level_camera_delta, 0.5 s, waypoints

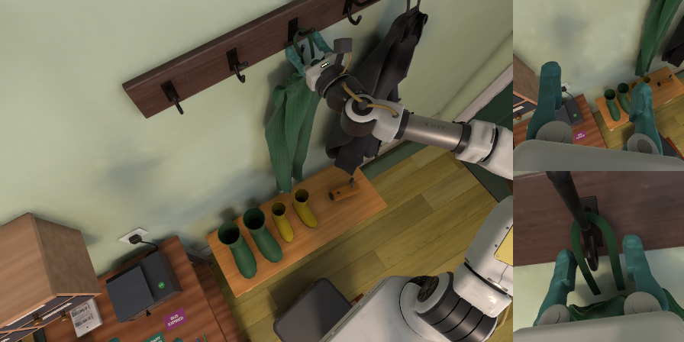R 64 521 474, -48 1 87, 87 -12 48, 48. L -192 500 -77, -12 44 89, 94 33 -4, 72. Camera 2100, -6 93 36, 100 7 0

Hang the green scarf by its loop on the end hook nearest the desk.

R499500501500500500452 L500500500500500500500
